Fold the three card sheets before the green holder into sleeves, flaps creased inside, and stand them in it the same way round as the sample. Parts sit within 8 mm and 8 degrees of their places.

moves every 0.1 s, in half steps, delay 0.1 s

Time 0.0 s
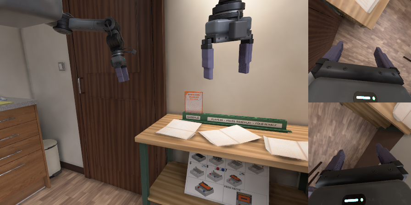C511 R546506363507599512597490523094e503374333 L458517489518598497488499401094e376437507

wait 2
L501502494498500500500
L501506488496498498500
L502512478492498495500
L503514472488498495500e486532499
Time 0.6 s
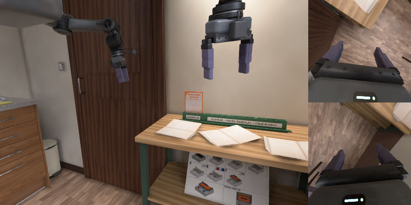C511 R546506363507599512597490523094e503374333 L458518488519598495489497401094e376437507

L501518466486496495500e482542496
L502520460485494492500e478546496
L502520454483492490500e475550493
L503522450479490490500e471558489
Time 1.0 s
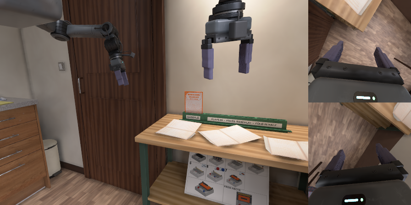C511 R546506363507599512597490523094e503374333 L459522480525596485492486401094e372446507

L501522448477488490500e465562487
L501520446477488488500e462568482
L499518448475484488500e456570478
L497518451475482488500e451572471
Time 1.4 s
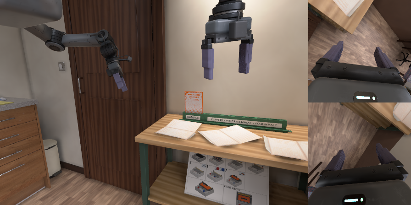C511 R546506363507599512597490523094e503374333 L459527468534589472499470405094e365459503

L492518457475478490500e445572466
L490518459473476489500e442572460
L487518467475474491500e438570454
L480520474477472494500e435566449
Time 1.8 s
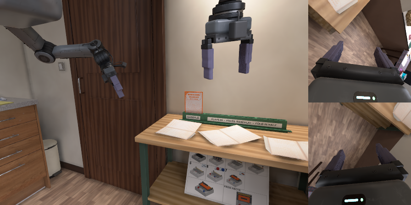C511 R546506363507599512597490523094e503374333 L458531459547580462512451413094e354475496

L476520480477470494500e429560443
L469524485478468496500e426554438
L463526490480466498500e424548434
L456530496480466500500e422542432
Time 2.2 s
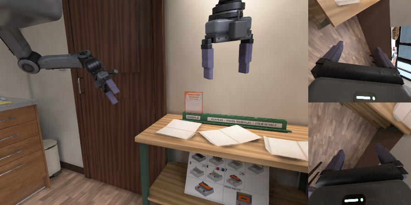C511 R546506363507599512597490523094e503374333 L452536454559571462529437428094e339488484

L450532499482466502500e424532430
L444534501485468505500e424524430
L438536502487468507500e426516431
L433536504487468509500e428510431
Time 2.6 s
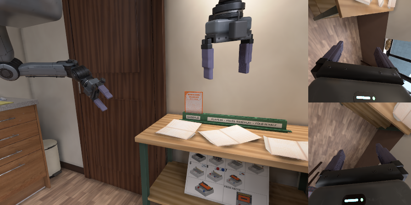C511 R546506363507599512597490523094e503374333 L440543454566568469547430446094e322495469

L429536503489470511500e432502435
L427536503493472511500e436496439
L427532503493474511500e439490442
L428530501493478511500e445486446
